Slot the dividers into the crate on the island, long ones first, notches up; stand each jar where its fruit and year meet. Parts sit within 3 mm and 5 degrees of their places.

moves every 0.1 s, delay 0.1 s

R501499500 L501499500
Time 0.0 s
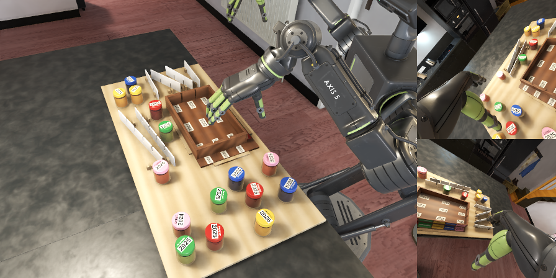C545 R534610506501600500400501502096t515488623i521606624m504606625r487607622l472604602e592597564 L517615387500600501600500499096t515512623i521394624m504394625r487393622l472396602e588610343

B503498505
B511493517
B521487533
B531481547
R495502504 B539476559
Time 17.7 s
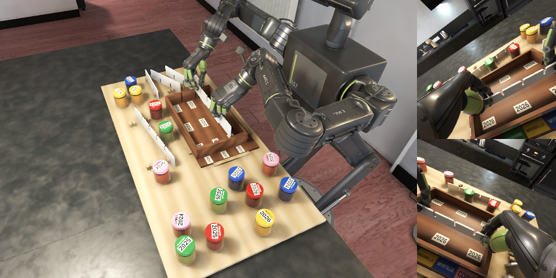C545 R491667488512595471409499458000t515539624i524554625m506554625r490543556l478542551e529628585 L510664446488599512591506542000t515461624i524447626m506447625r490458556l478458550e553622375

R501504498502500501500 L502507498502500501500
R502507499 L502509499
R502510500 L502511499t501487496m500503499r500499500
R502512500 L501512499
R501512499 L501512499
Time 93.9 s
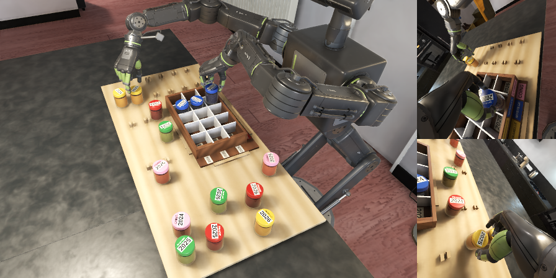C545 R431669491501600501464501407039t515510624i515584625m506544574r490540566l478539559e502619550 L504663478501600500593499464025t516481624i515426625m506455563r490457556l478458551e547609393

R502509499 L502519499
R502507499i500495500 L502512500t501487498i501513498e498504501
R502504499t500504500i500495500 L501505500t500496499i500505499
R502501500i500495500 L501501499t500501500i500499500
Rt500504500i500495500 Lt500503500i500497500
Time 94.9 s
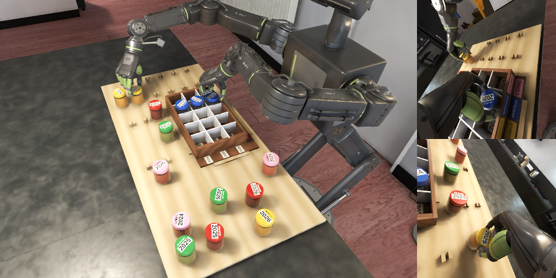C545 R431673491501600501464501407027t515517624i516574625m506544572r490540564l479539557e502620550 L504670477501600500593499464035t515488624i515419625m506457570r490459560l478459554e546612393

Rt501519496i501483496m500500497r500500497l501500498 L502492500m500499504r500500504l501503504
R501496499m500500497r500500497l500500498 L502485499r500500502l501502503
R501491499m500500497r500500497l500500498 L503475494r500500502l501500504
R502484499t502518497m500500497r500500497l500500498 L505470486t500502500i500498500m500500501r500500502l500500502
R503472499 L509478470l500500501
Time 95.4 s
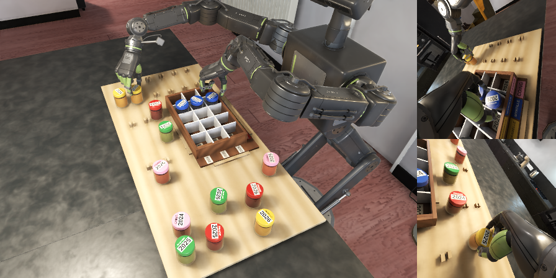C545 R431670491501600501464501407027t515518624i514574625m506544567r490540560l479539554e502619550 L505661475501600500593499464036t515489624i515418625m506456574r490459565l479461559e548608391

R503461499m500500497r500501497l500501498 L514491455i500498500r500501501e521498460
R503455498500500500500 L516498446e526504453
R508456496 L516500445e530506454
R522467490m500501498r499501499l500501499 L515501446e533508456
R537479484 L515501447e536510459
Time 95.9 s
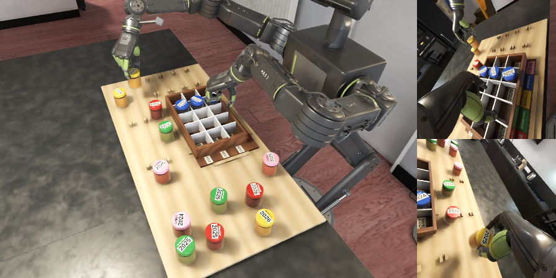C545 R435650489501600501464501407027t515517624i514574625m506544564r490541557l479541552e504611550 L512659448500600501593500464038t515490624i515417625m506456574r490460566l478461559e563609367

R546489480 L516501446e540512461
R549495477r500502499l500501499 L516501446e543514464
R550498475e512491514 L515501446e546514468
R550499476e510490510 L515501446
R550499476e509490507 L516501446
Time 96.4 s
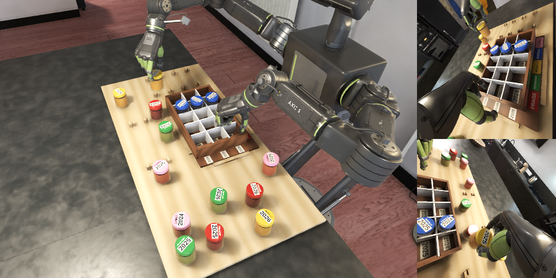C545 R460648477501600501464501407027t515517624i514574625m506545563r490543556l478542551e511606559 L519660419500600501593500464038t515490624i515417625m506456574r490460566l478461559e587616348

R549498476e507490503 L516501446
R550499476e506489500 L515501446
R549498477e505487497 L515500446
R547498478e504486494 L515500447
R543499480e503486492 L515501447
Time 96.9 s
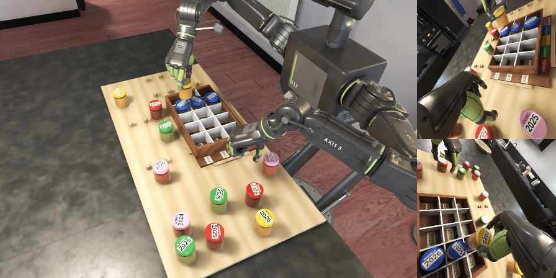C545 R483648465501600501464501407027t515517624i514574625m506545563r490543556l478542551e514601559 L526661393500600501593501464038t515490624i515417625m506456574r490460566l478461559e608623341

R534504484e502488492 L515501447
R525508489t500518496 L515501447
R514509494 L514500450
R505507499 L513500454
R501504501 L511500462
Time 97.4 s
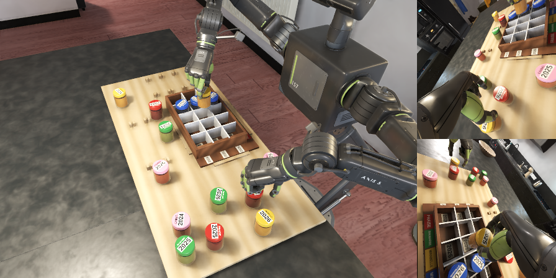C545 R497652458501600501464501407027t514518624i514574625m506545563r490543556l478542551e515596555 L534661362500600501593501464038t515490624i515417625m506456574r490460566l478461559e629630341

L509500471
L506499481
L504499489
L502498495
hold
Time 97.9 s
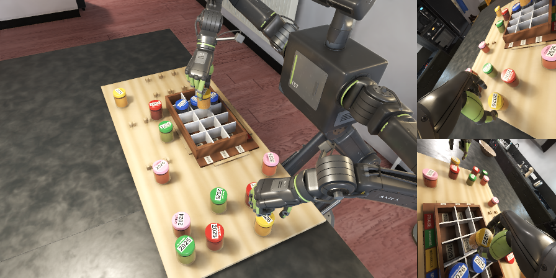C545 R497652458501600501464501407027t514518624i514574625m506545563r490543556l478542551e514596555 L537662352500600501593501464038t515490624i515417625m506456574r490460566l478461559e632631341

hold
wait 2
L501499502
R500499502 L500499503
R500499503 L500499503
hold
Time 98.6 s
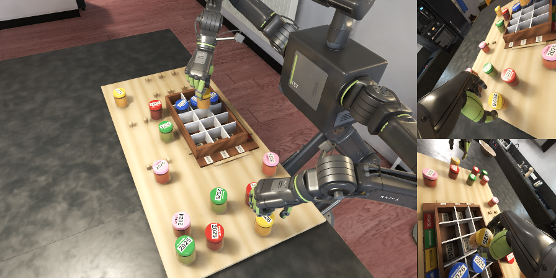C545 R497653458501600501464501407027t514518624i514574625m506545563r490543556l478542551e514596555 L537662352500600501593501464038t515490624i515417625m506456574r490460566l478461559e632631341

hold
hold
R501505501 L500503501
R501513501t503518497 L500507501
R500521501 L501510502
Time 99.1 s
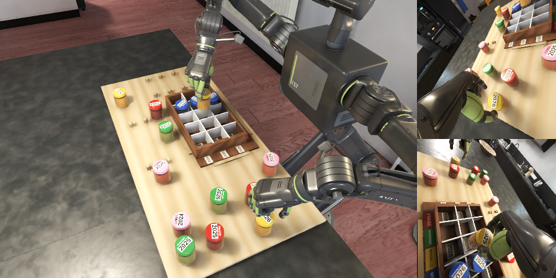C545 R497656459501600501464501407027t514518624i514574625m506545563r490543556l478542551e514597556 L536663353500600501593501464038t515490624i515417625m506456574r490460566l478461559e632631341

R500525501 L501511502
R501528501 L501512501
R501526501 L501511501t500494500i500505500
R501519501 L501510501
R501512501t500514498i502487498 L501508501i500505500
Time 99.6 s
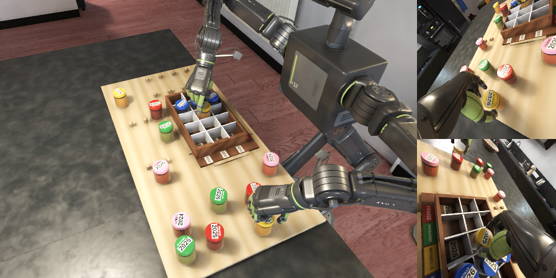C545 R497668458501600501464502407027t516517624i514574625m506545563r490543556l478542551e511601554 L536669353500600501593501464035t515488624i515419625m506456574r490460566l478461559e633632341

R500506501t500505500i501496500 L501504501t500496500i500505500
R500502501t500499500i500501500 L500501502i500505500
Rt501497500i500503500 Lt500497500i500505500
Rt500495500i499505500 Lt500501500i500501500
Rt500495500i500506500m500499505r500498504l500498504 Lt501494499i501506499m500500499
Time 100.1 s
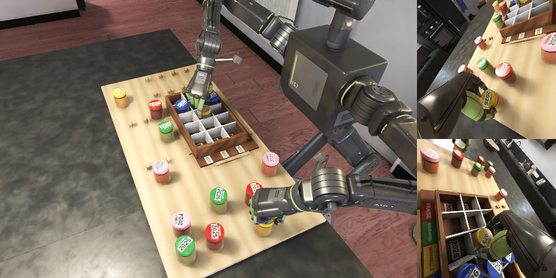C545 R496671458501600501464501407032t516514624i515577625m506545563r490543556l478542551e510602554 L536671353500600501593501464028t515484624i515425625m506456574r490460566l478461559e633633341

Rt499497500m500499506r500499504l500499503 L501499501t501487498i501512498m500500497r500500497l501499498
R501499501t500499500i501502500m500500506r500498507l501498506 Lt502482497i502516497
Rt500501500m500500506l500500503 Lt501483497m500500497r500500497l501499497
R501496501m500500505r500500504l500500503 L500495501t501482497i502517497m500500497r500500497
R501490501m500499504r500500502l500500502 L500489501m500500497l500500498
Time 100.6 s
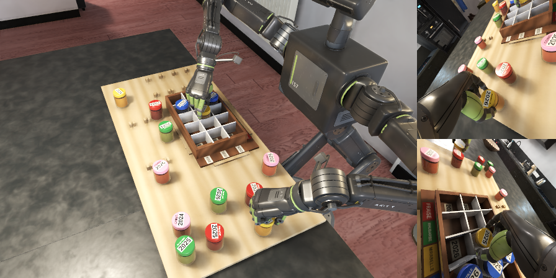C545 R497671458501600501464501407036t515512624i515581625m506544572r490540563l478540557e510602554 L537671353500600501593501464025t515482624i516426625m506456570r490460562l479460556e633633341

R499482502r500500502 L500477501m500500497r500500497l500500498
R496473504499501500500 L501465502i501517496m500500497l500500498
R485474508499504500500t500498500i500502500r500500501l501500501 L500456504m500500497r500499497l500499498
R468483513500509500500r500500501e504498506 L499453507e489486499
R456494516500512500500t500498500i500502500 L496461519m500500497r500499498l500499498
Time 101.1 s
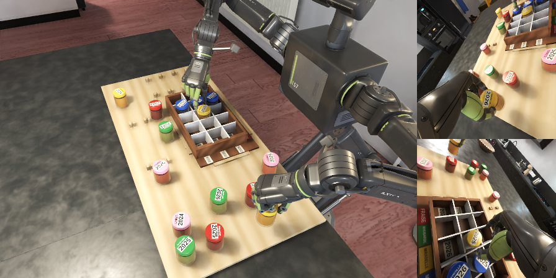C545 R492661460501600500460501408036t515512624i515582625m506543574r490540565l479540559e512601556 L536656353499600501593501464025t515482624i515426625m506456566r490460559l479460553e631631341

R451499518500514500500l500499501 L491475536
R452502519500514500500 L488489549
R452501518500514501500e495511500 L487495555m500499499r500499499l500499499
R451501518500514501500 L487497557
R452501518500514501500 L488498556e471486502
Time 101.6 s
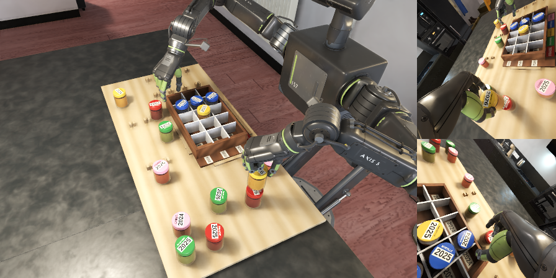C545 R466661469501600500438501421038t515510624i515583625m506543574r490540566l479539560e511604558 L531647375500600501593500464026t515482624i515426625m506456563r490458557l478459551e621625340

R452501517500514501500 L487498556r499499499e468483504
R452501517500514501500 L488499555e464482507
R452501517500513500500 L488499555
R452500517500513501500 L488498555
R454501517500513501500 L487498555
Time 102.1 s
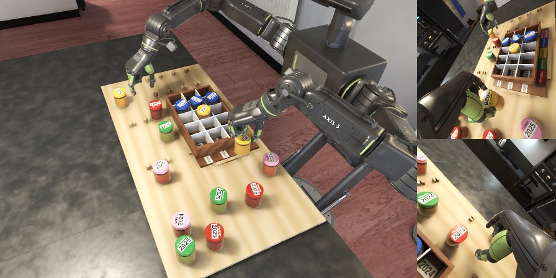C545 R436662479501600500419501442038t515510624i515583625m506543574r490540566l479539560e506608550 L523647408501600500593499464026t515482624i515426625m506455563r490458556l478458551e598614345

R458501515500513501500 L488498555e456480521
R464501513500511501500 L488498555e456479526
R471500510500509501500 L488498555e456482530
R479500507500506501500 L488498555e457484534
R488498504500504501500 L489498554e460485538
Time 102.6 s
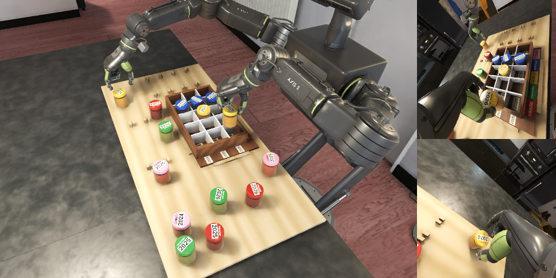C545 R419663486501600500410501457038t515510624i515583625m506543574r490540566l479539560e502610542 L517647434501600500593499464026t515482624i515426625m506455563r490458556l478458551e579606356

R494498502 L489499553e464486540
L489499551
L491500543
L494504533
L497508521
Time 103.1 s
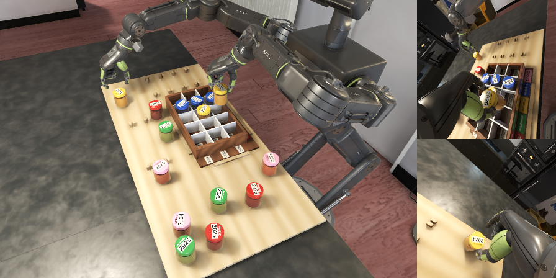C545 R416663487500600500409500459038t515510624i515583625m506543574r490540566l479539560e501612540 L511648461501600500593499464026t515482624i515426625m506455563r490458556l478458551e560599377

L499509509
L500506502
hold
hold
hold
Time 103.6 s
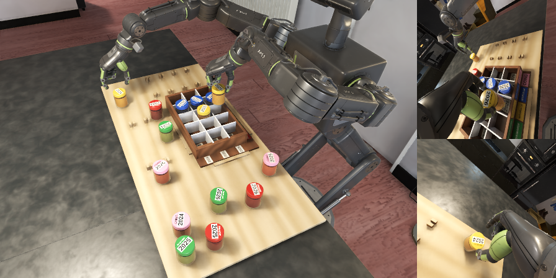C545 R416663486500600500409500459038t515510624i515583625m506543574r490540566l479539560e500611540 L510652465501600500593499464026t515482624i515426625m506455563r490458556l478458551e556600382

hold
hold
L502498498
R503498499 L502499497
hold
R502498499 L502499499
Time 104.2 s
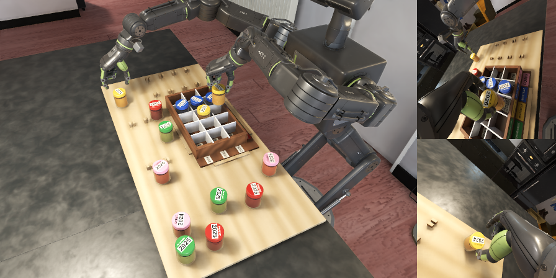C545 R416663486500600500409500459038t515510624i515583625m506543574r490540566l479539560e501611540 L510652464501600500593499464026t515482624i515426625m506455563r490458556l478458551e557600381

hold
hold
R502502500501501500500 L502505499
R502506500 L502512499
R502510499 L502520499e496507500
R502512499500500499500 L501525500e494510501
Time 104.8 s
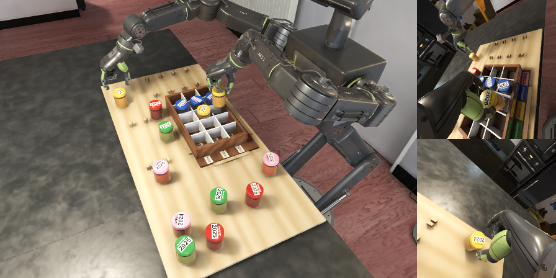C545 R416665487500600501408501460038t515510624i515583625m506543574r490540566l479539560e500612540 L510656464501600500593499464026t515482624i515426625m506455563r490458556l478458551e556602381

R502513500 L501527500e493513501
R502511500t500505500i500495500 L501526500e494513500
R502509500 L502520499
R502507499i500495500 L502512499t501486498i502513498
R502504499t500504500i500495500 L502505499t500495499i500504499
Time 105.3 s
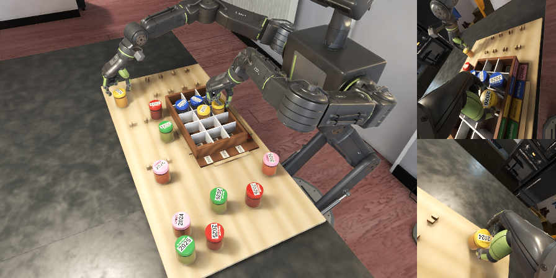C545 R416672487501600501408502460032t515514624i515579625m506543574r490540566l479539560e500615540 L510669464501600500593499464026t515482624i515426625m506455563r490458556l478458551e553608381

Ri500495500 Lt500501500i500499500
R501499500t500504500i500495500 L501500500t500503500i500497500
Rt500504500i500498500 L501500500t500505500i500495500
Rt500502500i500497500 Lt501506500i501493500m500501505r500500503l501502502
Rt500508499i501491499m500500499r500500498l500500498 Lt500504500i500495500m500502507r500501504l500501503
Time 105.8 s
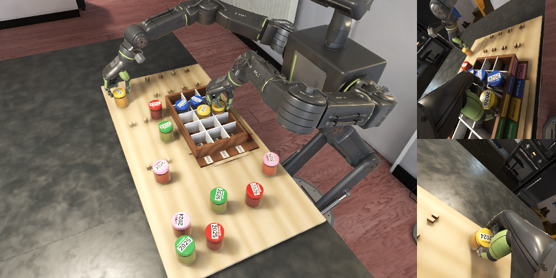C545 R416673487501600501408502460027t515517625i515575626m506543574r490540566l479539560e499615540 L510670464501600500593499464032t514486624i514422625m506455563r490458556l478458551e553608381

Rt501515497i502484497m500500497r500500497l501500497 Lt500501500i500498500m500501509r500502507l501502506
R502498500t501517497i502482496 L501498499t500499500m500500506r500500504l500501503
R502492500t501519496i502481495m500500497r500500497l501501497 L501492499m500499504r500500504l501502503
R502484500m500500497r500500497 L501484498r500500502l501501503
R502471499i502482496m500500497l501500498e502488496 L501475493r500500502
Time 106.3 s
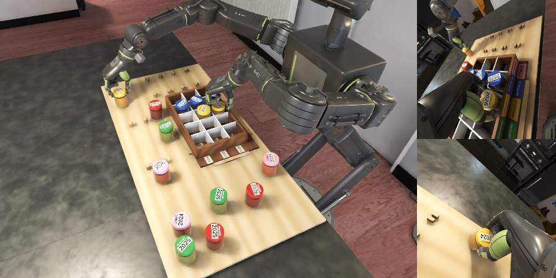C545 R416672487502600501408502460025t515518624i516573625m506543571r490540563l479539557e500615540 L510669464501600500593499464035t515488624i515418625m506457573r490459563l478461556e553608381

R503460499m500500497r500500497l500500498e503484494 L500470484500499500500t500502500i500498500m500500501r500500502
R505454497e504484494 L497478468500496500500
R509456495501498500500m500500497r500501497l500500498e504486495 L493491452500494500500r500501501
R522466488501493500500e507487505 L492499444500494500500
R537479481500488500500m500500497r500501498l500501498e510488516 L491501442500494500500t500501500
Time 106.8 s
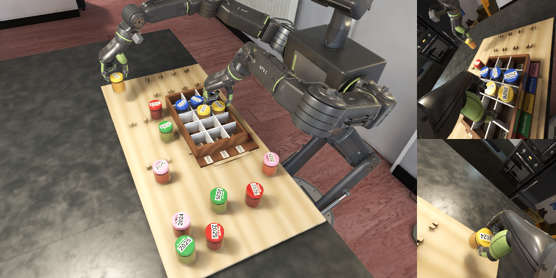C545 R418653486501600501409502459025t515519624i516573626m506543567r490540559l479540553e502607539 L508659452501600500595499469038t515489624i515417625m506456574r490459566l479461559e561605372

R547490478500485500500e510491519 L491501444500494500500
R550496477500483500500e509494517 L492500445500493501500
R551499476500483500500m500501499r499501499l500501499 L492501445499493500500
R550498475500483500500 L491501444499494500500
R550498474500483499500 L491501443500494500500
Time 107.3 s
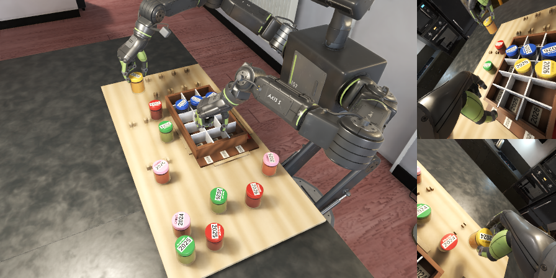C545 R441648474501600502423501436025t515519624i516573626m506544563r490541557l478541551e507602548 L502660422500600501598500481038t515490624i515417625m506456574r490460566l479461559e575610356

R550499474500483499500e503497504 L492500443500493500500e522508485
R551499475500484499500e503496502 L492500443500493500500e520506488
R550499476500484499500e502496499 L492500444499494501500e516507490
R548499477499484499500e500497496 L491501444499494501500e513509492
R544499478499485500500 L491500445500493500500e509509494
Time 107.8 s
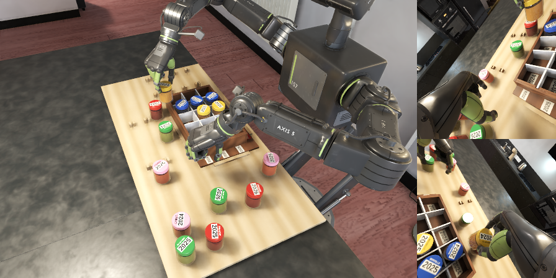C545 R467648461501600502446502416026t515519624i516573626m506544563r490542556l478541551e509601550 L497660391500600501600500492038t515490624i515417625m506456574r490460566l479461559e587616348

R536503483500488500500 L491500445500493500500e506507496
R526507488500491499500 L491500445500494500500e504506497
R514509493 L491500445499494500500e502507498
R506508498 L491500446499493501500e496505500
R502505501500500500500 L492501448500494501500
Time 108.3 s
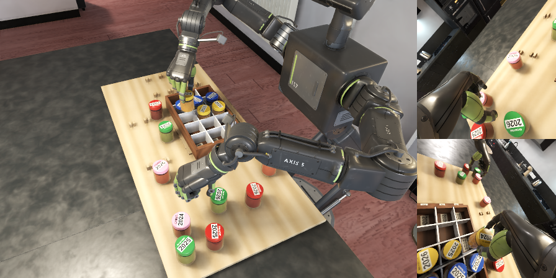C545 R483651452501600502464502407026t515519624i516573626m506544563r490542556l478541551e508600548 L491661361500600501600500504038t515490624i515417625m506456574r490460566l479461559e590619346

L492500452500494500500
L494499460499495500500
L495500468499496500500
L497499479
L499499488500498501500
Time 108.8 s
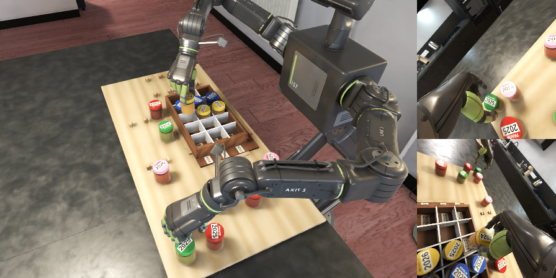C545 R483653452501600502464502407026t515519624i516573626m506544563r490542556l478541551e508600548 L486662335500600501599500514038t515490624i515417625m506456574r490460566l479461559e585622348

hold
R501498501 L501498499
L501498501499500500500
hold
hold
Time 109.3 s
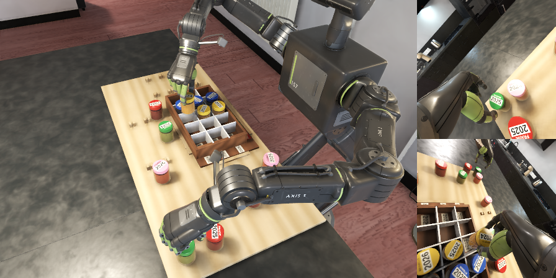C545 R483653452501600502464502407026t515519624i516573626m506544563r490542556l478541551e508600548 L486662333499600501599501516038t515490624i515417625m506456574r490460566l479461559e585623348

hold
hold
L500498502
R500499502 L500498503
hold
hold
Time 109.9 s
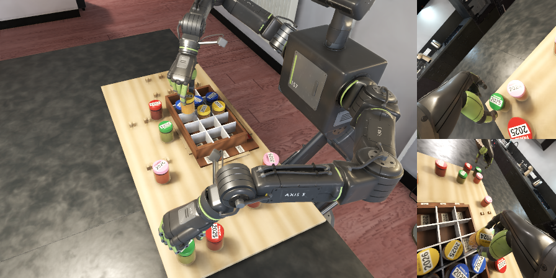C545 R483653452501600502464502407026t515519624i516573626m506544563r490542556l478541551e508600548 L486662333499600500599501516038t515490624i515417625m506456574r490460566l479461559e585622348

hold
R502505501 L502502502
R502512502499500500500 L503506503
R501521502t502518497m500501500r500501499 L503511503
R501526501 L502512502
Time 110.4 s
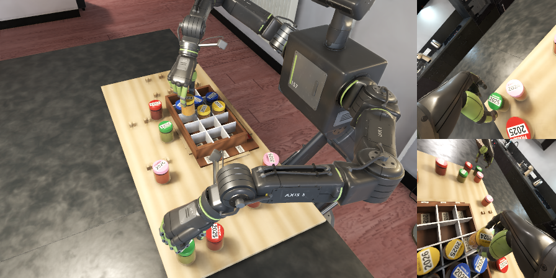C545 R483657453501600501464501407026t515519624i516573626m506544563r490542556l478541551e507603549 L486664334499600500599501515038t515490624i515417625m506456574r490460566l479461559e586624347

R501528501 L502513501
R501525501e496507497 L502512501t500495500i500505500e499502499
R501518501e497504497 L501510501
R501512501t501514497i501486497 L501506501500500500500t500495500i500505500
R501506501t500505499i500495499 L501504501t500496500i500505500
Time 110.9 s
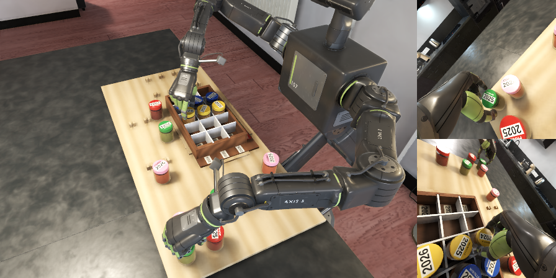C545 R483670453501600501464501407026t516518625i516573626m506545563r490543556l478542551e505606548 L486670334499600500599501516032t515486624i515421625m506456574r490460566l479461559e586625347

Rt500499500i500501500 L501501501t500496500i500505500
Rt500497500i501503500 Li500505500
Rt500495500i501505500 Lt500496500i500499500
Rt500493500i500507500m500499505r500498504l500499504 L501499501t501498500i501503500
Rt499496500i499505500m500500506r500499503l500499503 Lt501492499i501510499m500500498r500500499l500499499
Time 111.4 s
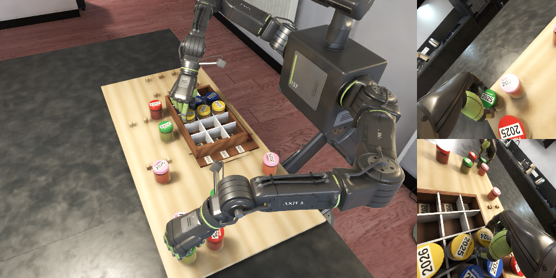C545 R483671453501600501464501407031t516515624i516577626m506545563r490543556l478542551e505607548 L487671334499600501599500516027t515483624i515424626m506456574r490460566l479461559e586626346

Rt499499500m500500506r500498507l501498506 Lt501486498i502517497m500500497r500500497l500500497
Rm500500506r500499504l500500503 Lt501483497i502518496m500500497l501500497
R501493501m500499505l500500503 Lt501481496i502518496m500500497r500500497l501499497
R500485501m500499504r500500502l500500502 L501497501m500500497r500500497l501499497
R495475504r500500502 L501491501m500500497
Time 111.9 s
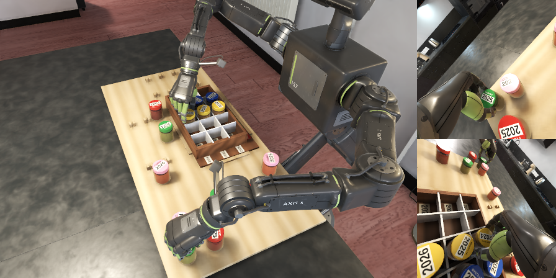C545 R483669453501600501464501407036t515512624i515582626m506544573r490540562l478540557e506606548 L487671334500600501599500516025t515481624i515426625m506456570r490460562l479461556e586626347

R488471508t500498500i500502500r500500502 L501483501m500500497r500500497l500500498
R473481516r500500502l501500501 L501471502
R459495522r500500502e499510507 L501461502i502518496m500500497r500499497l500499498
R454503525e497513504 L500455505
R455504524l500499501e495514501 L501455511m500500497r500499498
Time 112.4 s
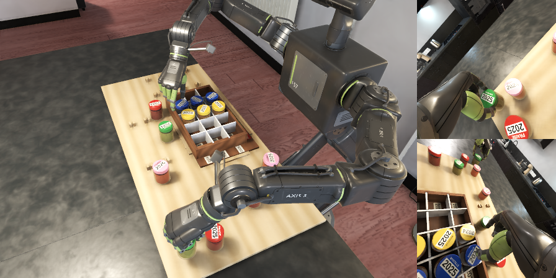C545 R470661460501600501464501407038t515510624i515583626m506544574r490540566l479540559e506609552 L487659334499600501599501516025t515481624i515426625m506456566r490459558l479460552e585620348

R464504520e495512499 L504468527
R472503516e496509498 L507482543500501500500m500499498r500499499l500499499
R482502511 L509493552
R490500507 L509496555500501500500
R496499503 L509498555500502500500r499499499e501491502
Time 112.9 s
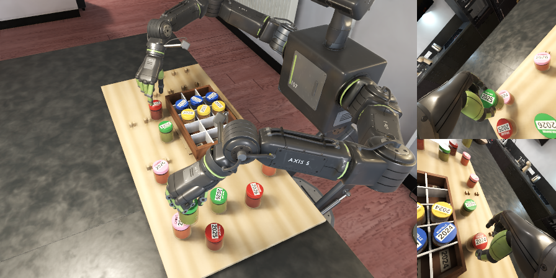C545 R454663468501600501464501407039t515510624i515583626m506544574r490540566l478539560e504613551 L489647353500600500599500514025t515481624i515426625m506455563r490458557l478458551e588614348

R499499501 L508498555e498490504
L508498555e494490506
L508499555501501500500e489491508
L508498555500502500500e488490509
L509498556e485489511
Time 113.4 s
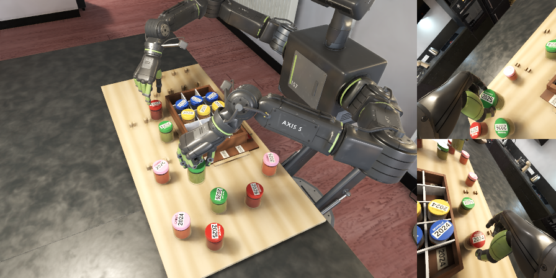C545 R453663469501600501464501407039t515510624i515583626m506544574r490540566l478539560e504613551 L494648383500600500599500512025t515481624i515426625m506455563r489457556l478458551e586608351

L509498555500501500500e483488514
L509498555501502500500e481488516
L509498554e479487519
L508498554e477487522
L508499554500502499500e476487525
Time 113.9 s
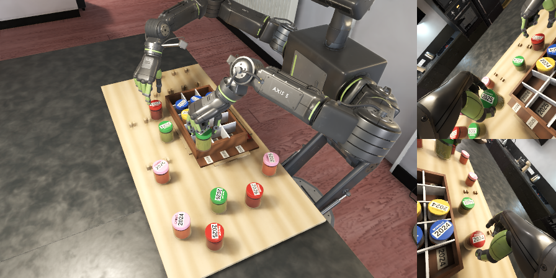C545 R453663469501600501464501407039t515510624i515583626m506544574r490540566l478539560e504613551 L498647409500600500600500510025t515481624i515426625m506455563r489457556l478458551e578603358

L509498555e476487527
L509498552501502500500e478488529
L508499548
L507503537
L505506527500501500500
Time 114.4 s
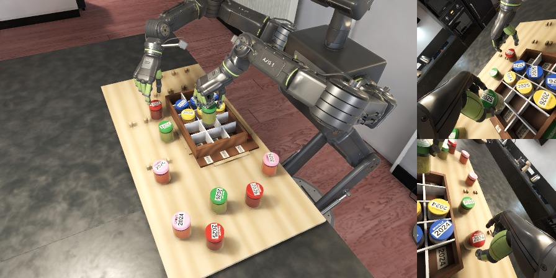C545 R453663469501600501464501407039t515510624i515583626m506544574r490540566l478539560e504614551 L502648440501600500600499507025t515481624i515426625m506455563r489457556l478458551e564596375

L504508515
L502508505
hold
L502500499
hold
